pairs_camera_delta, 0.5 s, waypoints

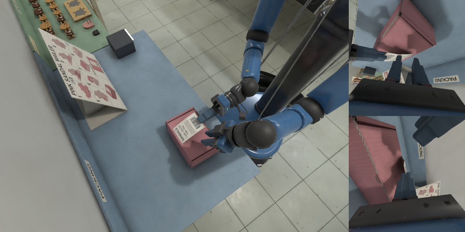R 107 15 791, -82 57 6, -27 -29 -92, 0. L 120 80 715, -48 15 86, -46 79 -40, 26. Base. Camera 1657, -3 -43 -90

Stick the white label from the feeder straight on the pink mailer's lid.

R: position x=+7 y=+8 z=+27 rotation rx=+3.9 ry=+5.5 rz=-3.1 grip=-1 | L: position x=-82 y=-27 z=+64 rotation rx=-0.6 ry=+10.2 rz=+19.0 | base forward=+0 left=+0 turn_left=+0.0
